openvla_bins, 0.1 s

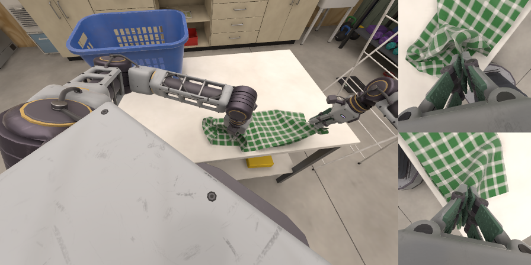R 511 -44 688, -24 35 91, 64 -65 41, 2. L 148 -3 652, 14 33 93, 84 45 -29, 3. Camera 673, 0 -53 -85

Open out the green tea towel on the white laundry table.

129 127 126 128 128 128 0 128 127 126 128 128 128 13
